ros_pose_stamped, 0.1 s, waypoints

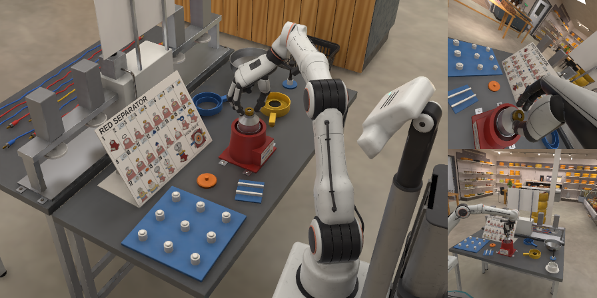R 473 -495 971, 4 -1 -100, 85 52 2, 34, tips 21 39 177, 34 94 178, 9 94 178, -14 57 94, -30 56 85. Base. Camera -19 950 2086, 29 -71 -65, -93 -38 0
pose: {position: {x: 0.4732, y: -0.4949, z: 0.9712}, orientation: {x: 0.491, y: 0.871, z: 0.003, w: 0.019}}
gripper: {position: 0.0342}
thumb: {thumb_x: 0.0211, thumb_y: 0.0385, thumb_z: 0.1765}
index: {index_x: 0.0337, index_y: 0.0939, index_z: 0.1782}
middle: {middle_x: 0.0090, middle_y: 0.0943, middle_z: 0.1780}
ring: {ring_x: -0.0140, ring_y: 0.0569, ring_z: 0.0939}
little: {little_x: -0.0299, little_y: 0.0555, little_z: 0.0847}
base: {forward: 0.0000, left: 0.0000, turn_left: 0.000}

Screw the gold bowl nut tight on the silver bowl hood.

pose: {position: {x: 0.4725, y: -0.4945, z: 0.9702}, orientation: {x: 0.418, y: 0.908, z: 0.011, w: 0.006}}
gripper: {position: 0.0340}
thumb: {thumb_x: 0.0211, thumb_y: 0.0388, thumb_z: 0.1765}
index: {index_x: 0.0338, index_y: 0.0942, index_z: 0.1784}
middle: {middle_x: 0.0090, middle_y: 0.0940, middle_z: 0.1783}
ring: {ring_x: -0.0141, ring_y: 0.0566, ring_z: 0.0937}
little: {little_x: -0.0295, little_y: 0.0556, little_z: 0.0848}
base: {forward: -0.0001, left: -0.0004, turn_left: 0.000}
